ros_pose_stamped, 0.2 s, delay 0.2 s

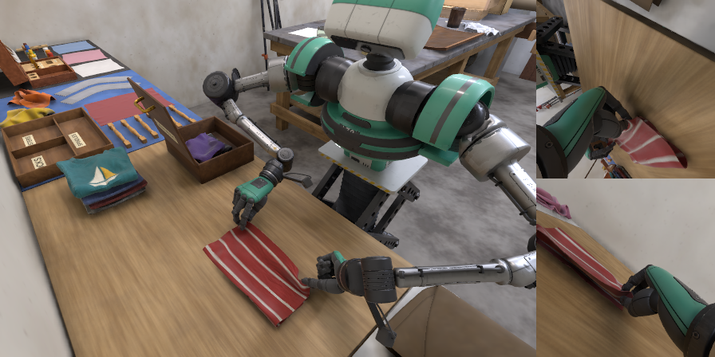R 431 -81 27, 57 7 -82, 81 15 57, 0, tips 14 46 122, 21 55 125, 3 48 121, -10 43 56, -22 42 51. L 429 158 24, 46 -67 -59, 85 14 50, 0, tips 7 -46 122, 17 -48 124, 6 -45 63, -10 -43 56, -22 -42 51. Base. Camera 749 384 641, -51 -59 -63, -75 66 0
right_pose: {position: {x: 0.4306, y: -0.0806, z: 0.0272}, orientation: {x: 0.613, y: 0.731, z: 0.220, w: 0.203}}
right_gripper: {position: 0.0000}
right_thumb: {thumb_x: 0.0144, thumb_y: 0.0457, thumb_z: 0.1218}
right_index: {index_x: 0.0212, index_y: 0.0554, index_z: 0.1250}
right_middle: {middle_x: 0.0026, middle_y: 0.0478, middle_z: 0.1211}
right_ring: {ring_x: -0.0102, ring_y: 0.0429, ring_z: 0.0561}
right_little: {little_x: -0.0220, little_y: 0.0419, little_z: 0.0510}
left_pose: {position: {x: 0.4293, y: 0.1581, z: 0.0240}, orientation: {x: 0.653, y: 0.606, z: -0.069, w: 0.449}}
left_gripper: {position: 0.0000}
left_thumb: {thumb_x: 0.0071, thumb_y: -0.0456, thumb_z: 0.1216}
left_index: {index_x: 0.0172, index_y: -0.0479, index_z: 0.1239}
left_middle: {middle_x: 0.0065, middle_y: -0.0452, middle_z: 0.0626}
left_ring: {ring_x: -0.0098, ring_y: -0.0425, ring_z: 0.0559}
left_little: {little_x: -0.0219, little_y: -0.0416, little_z: 0.0509}
base: {forward: 0.0000, left: 0.0000, turn_left: 0.000}

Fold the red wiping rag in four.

right_pose: {position: {x: 0.4301, y: -0.0804, z: 0.0270}, orientation: {x: 0.614, y: 0.736, z: 0.210, w: 0.192}}
right_gripper: {position: 0.0064}
right_thumb: {thumb_x: 0.0149, thumb_y: 0.0352, thumb_z: 0.1240}
right_index: {index_x: 0.0234, index_y: 0.0582, index_z: 0.1251}
right_middle: {middle_x: 0.0058, middle_y: 0.0584, middle_z: 0.1252}
right_ring: {ring_x: -0.0101, ring_y: 0.0407, ring_z: 0.0638}
right_little: {little_x: -0.0211, little_y: 0.0398, little_z: 0.0576}
left_pose: {position: {x: 0.4332, y: 0.1604, z: 0.0250}, orientation: {x: 0.654, y: 0.605, z: -0.065, w: 0.449}}
left_thumb: {thumb_x: 0.0151, thumb_y: -0.0355, thumb_z: 0.1246}
left_index: {index_x: 0.0163, index_y: -0.0580, index_z: 0.1259}
left_middle: {middle_x: 0.0065, middle_y: -0.0438, middle_z: 0.0711}
left_ring: {ring_x: -0.0098, ring_y: -0.0406, ring_z: 0.0619}
left_little: {little_x: -0.0211, little_y: -0.0385, little_z: 0.0582}
base: {forward: -0.0001, left: -0.0001, turn_left: 0.000}
